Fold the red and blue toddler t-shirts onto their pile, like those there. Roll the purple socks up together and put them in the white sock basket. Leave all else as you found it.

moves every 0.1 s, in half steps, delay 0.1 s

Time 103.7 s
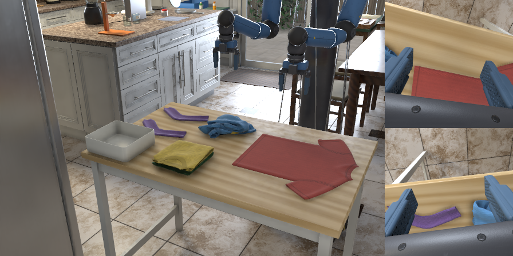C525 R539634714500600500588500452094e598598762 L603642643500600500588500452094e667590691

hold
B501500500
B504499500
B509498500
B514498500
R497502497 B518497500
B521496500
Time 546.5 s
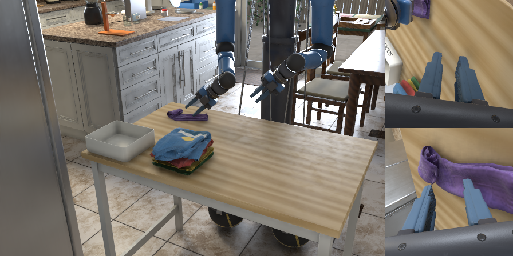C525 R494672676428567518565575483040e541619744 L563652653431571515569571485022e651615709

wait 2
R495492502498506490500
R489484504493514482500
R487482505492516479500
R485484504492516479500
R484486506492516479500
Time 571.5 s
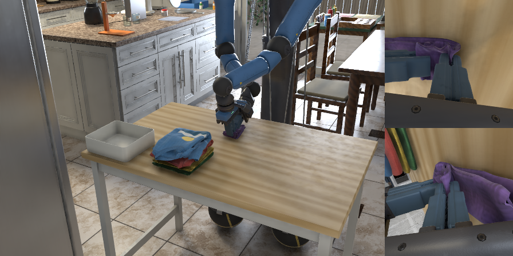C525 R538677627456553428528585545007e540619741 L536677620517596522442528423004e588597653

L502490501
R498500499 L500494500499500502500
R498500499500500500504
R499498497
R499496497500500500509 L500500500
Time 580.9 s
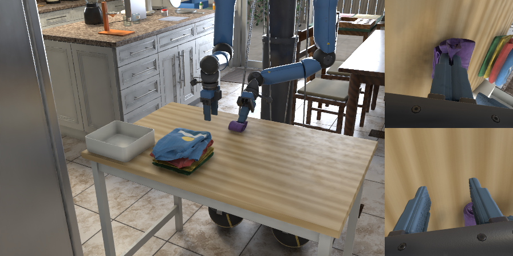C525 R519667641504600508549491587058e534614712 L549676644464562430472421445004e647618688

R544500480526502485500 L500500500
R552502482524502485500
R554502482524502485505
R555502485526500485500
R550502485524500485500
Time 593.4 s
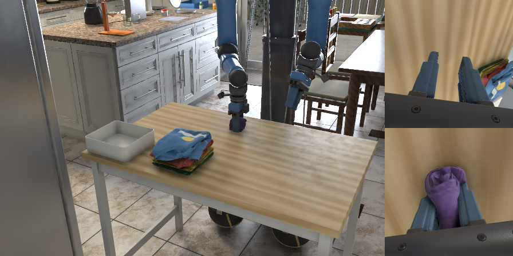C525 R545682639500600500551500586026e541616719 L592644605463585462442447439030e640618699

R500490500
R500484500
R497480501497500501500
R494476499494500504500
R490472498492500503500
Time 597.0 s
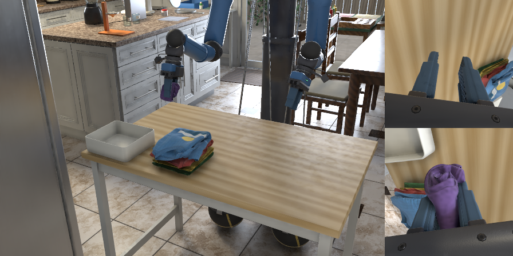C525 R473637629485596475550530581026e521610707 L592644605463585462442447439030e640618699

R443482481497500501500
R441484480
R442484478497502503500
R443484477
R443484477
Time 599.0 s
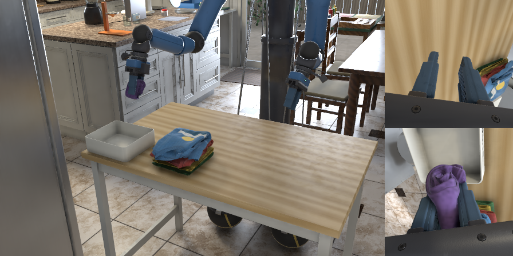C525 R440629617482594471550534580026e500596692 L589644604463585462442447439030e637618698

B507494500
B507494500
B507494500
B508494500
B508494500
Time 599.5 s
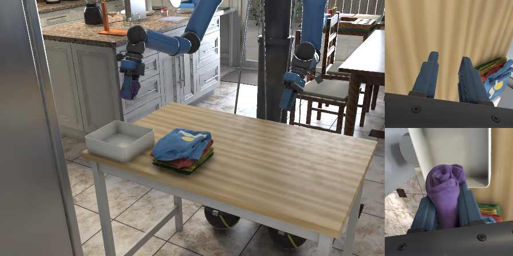C525 R436630615482594471550534580026e496596691 L585644602463585462442447439030e633618696

B508494500
B507494500
B506495500
B505496500
B505496500
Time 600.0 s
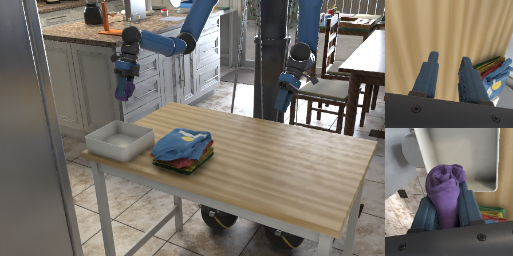C525 R431630613482594471550534580026e491596689 L580644600463585462441447439030e628618694

B504497500
hold
B501499500
B502498500
B504496500
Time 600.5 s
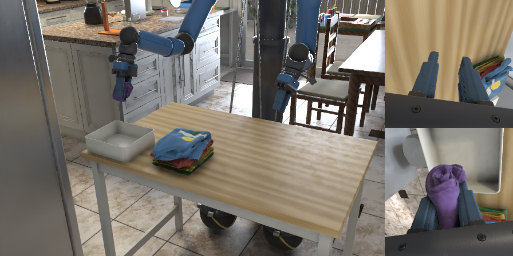C525 R429630612482594471550534580026e489596688 L578644599463585462442447439030e627618694

B505496500
hold
hold
hold
hold
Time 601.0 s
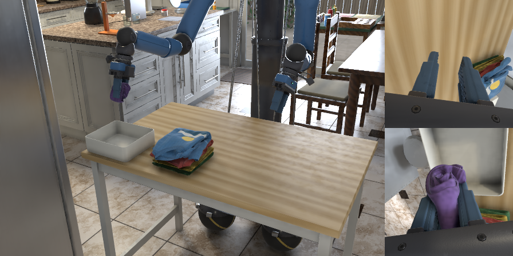C525 R427630611482594471550534580026e487596687 L576645598464585462441447439030e625618693

R504498502 L504500502
R500510500e500512500 L500510500e500512500
R498528499e500526500 L498526499e500528500
R498542499e500538500 L498540499e500538500
R498550499e501542503 L498550499e501540503
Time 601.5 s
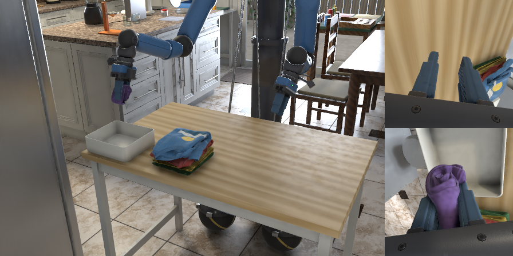C525 R428634611482594471550534580026e488599687 L577648599463585462442447439030e625621693

R500548500e501542503 L500548500e501540503
R502540501e500540500 L502540501e500540500
R501538503e500540500 L501538503e500540500
R499540502e500540500 L499540502e500540500
R500538500e500540500 L500538500e500540500
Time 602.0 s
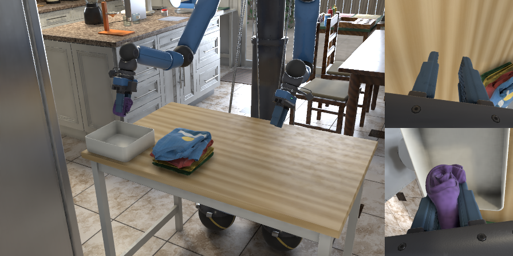C525 R428646611482594471550534580026e488610687 L577661599463585462442447439030e625632693

R500538500e500540500 L500538500e500540500
R500534500e498538499 L500534500e499540497
R500522500e497534497 L500522500e498536495
hold
hold
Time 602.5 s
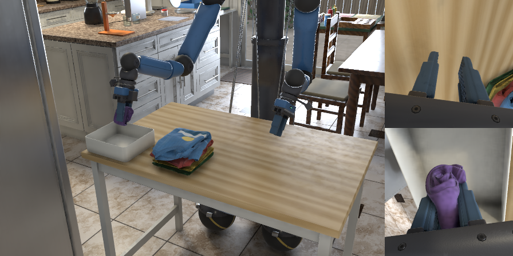C525 R428655611482594471550534580026e488621687 L577669599463585462442447439030e625642693

hold
hold
hold
R498512490503500499500
R494526480
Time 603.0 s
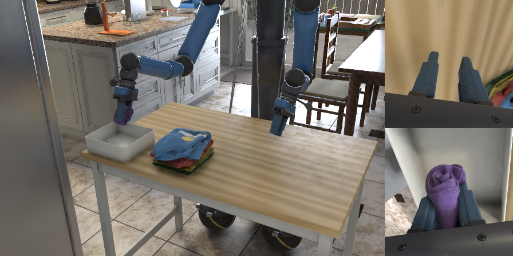C525 R427655611482594471550534580026e487621687 L577669599463585462442447439030e625643693

R493530477503500497500
R494528480503500497500
R494526480503500497500
R495526482503500497500
R496524485504500500500
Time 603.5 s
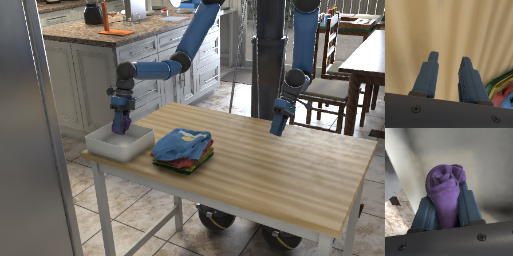C525 R425663605485596475551529581026e485616682 L577669599463585462442447439030e625643693

R497524488504500500500
R498524490
R497522492
R497522492
R497520492
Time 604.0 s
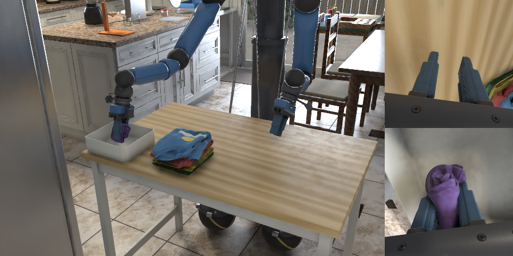C525 R425670602485596477551527582026e483611678 L577669599463585462442447439030e625643693

R499520493
R501520494
R500516496
R498514495
R499512497
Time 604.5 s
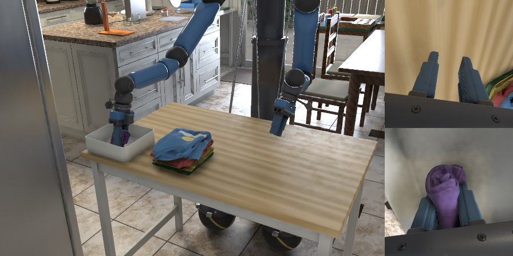C525 R424675600485596477551527582026e482609676 L577669599463585462442447439030e625643693

R501510498
R500510500
R498510499
R498508499
hold
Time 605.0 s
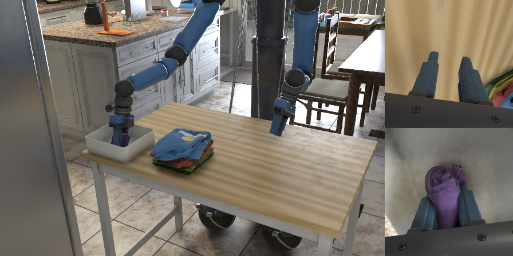C525 R424678600485596477551527582026e481607675 L577669599463585462442447439030e625643693

R500502500
hold
hold
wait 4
R498500499
hold
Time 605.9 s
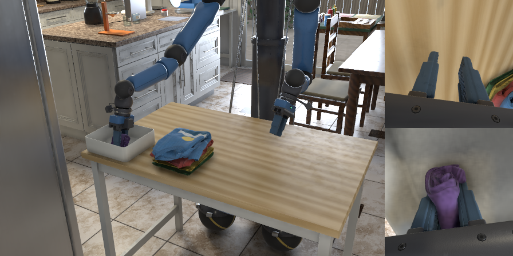C525 R424679600485596477551527582026e481606675 L577669599463585462442447439030e625643693

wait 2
R499498502500500500506
R500498500500500500511
R500498500
R500498500500500500513
hold
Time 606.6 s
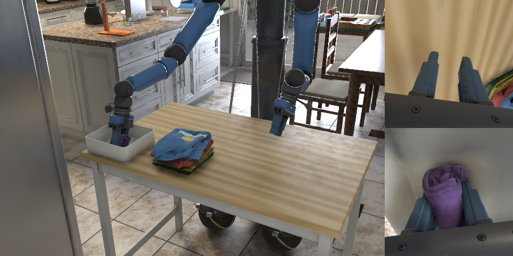C525 R423679599485596477551527582037e480606675 L577669599463585462442447439030e625643693

R502498501501500498505
hold
R500498500500500500505
hold
R500498500500500500505
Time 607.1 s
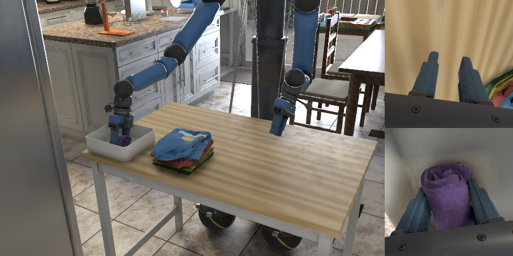C525 R424678600486596477551527582051e480605674 L577669599463585462442447439030e625643693

hold
R500498500500500500506
hold
R500498500500500500505
hold
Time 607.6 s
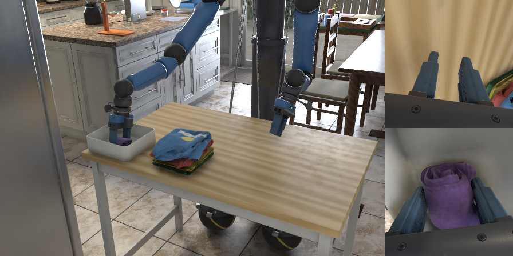C525 R423678599486596477551527582067e480605674 L577669599463585462442447439030e625643693

R500498500501500498505
hold
hold
R500498500
hold
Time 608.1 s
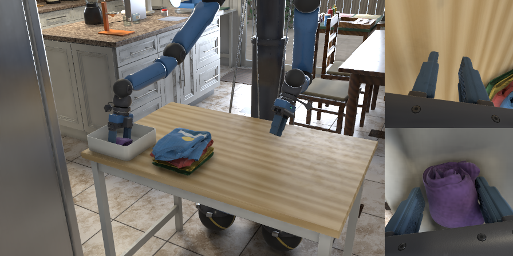C525 R423678599487597478551526582073e480604674 L577669599463585462442447439030e625643693

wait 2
R500498500
R499494502
R501492503
R501492503
R503492503
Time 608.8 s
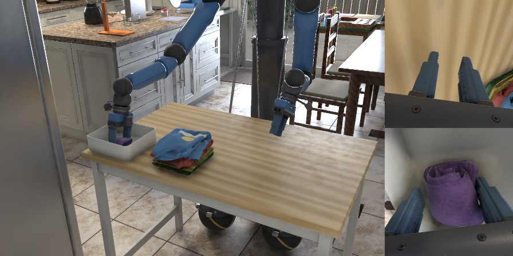C525 R423676600487597478551526582073e480605675 L577669599463585462442447439030e625643693

R503490503
R504490506
R504486506
R503484508
R503484508
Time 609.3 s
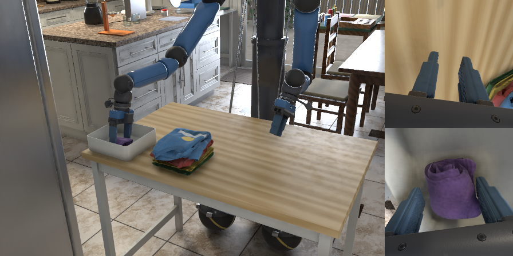C525 R424673601487597478551526582073e481608676 L577669599463585462442447439030e625643693

R504482506
R504480506
R504478506
R504474506
R504470506
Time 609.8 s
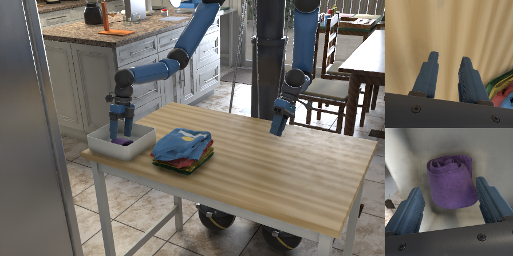C525 R425668603487597478551526582073e483611678 L577669599463585462442447439030e625643693

R505470509
R505468509
R504468506
R503480503
hold
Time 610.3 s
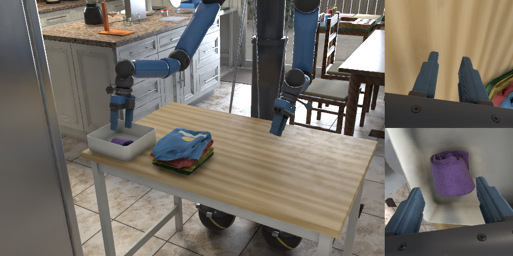C525 R427659605487597478551526582073e484613680 L577669599463585462442447439030e625643693

R500498500
hold
hold
hold
R506464511496500505504 L511478496497500503515
R514430522490500509508 L519456491494500504530
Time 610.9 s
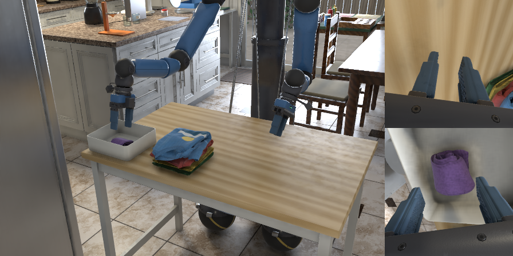C525 R426659605487597478551526582073e484613680 L577669599463585462442447439030e625643693

R519428530485500509500 L523452493493500506500
R520444533486500507509 L521458492495500506535
R523464537488500508500 L517466492496500505500
R524480539488500508503 L515470491497500503528
R527488543489500506500 L515472491
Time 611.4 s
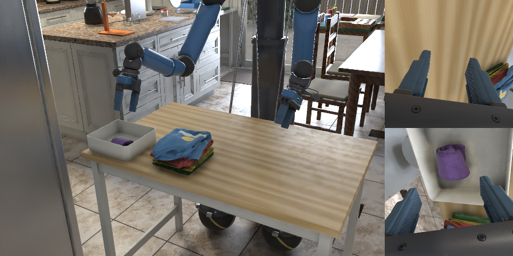C525 R432643613479592467549539578082e489623688 L582658596459581457444441442057e623643692

R530490546489500506500 L517472492497500501506
R534490550490500507500 L515476491497500503500
R536492556490500507504 L515476491498500504506
R537492558488500508500 L514478493499500502500
R540494562488500508500 L514482493497500501506
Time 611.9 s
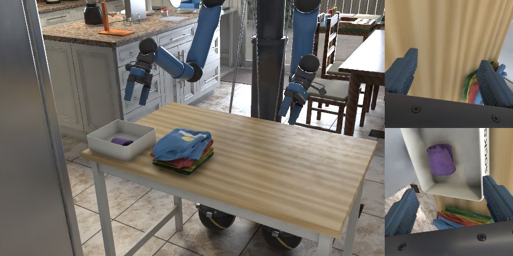C525 R440641626473586457546550573089e499634702 L586651594457579456446438443083e622643689

R543496565489500506500 L511484494
R545496566489498506505 L511486494497500501505
R547498571490498507500 L511490494497500503500
R547500571490500507500 L511494496
R531500542
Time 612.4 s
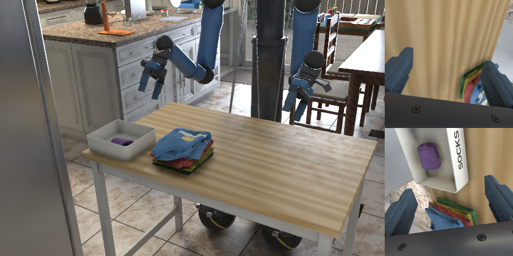C525 R452639644468579448542561567094e514642721 L589647592456577454447436444094e621643687

R510500513497500501500
L499500497
hold
hold
hold
